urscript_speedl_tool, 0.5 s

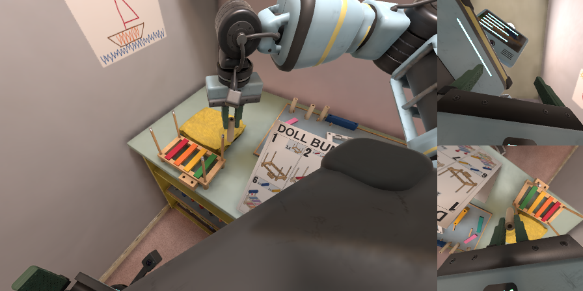R 32 305 332, 1 100 1, -99 1 -16, 18. L -145 244 -10, 17 -98 10, -93 -13 35, 110. Base. Head -30 50. Camera 549, 0 77 64, 100 0 0

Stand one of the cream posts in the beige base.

speedl(in_tool([0.078, 0.155, 0.002, 0.00, 0.00, -0.22]), a=5) # right
rq_move(255) # right
speedl(in_tool([0.000, 0.000, 0.000, 0.00, 0.00, 0.00]), a=5) # left
rq_move(0) # left
set_base([0.000, 0.000, 0.000])
set_head([0.00, 0.00])
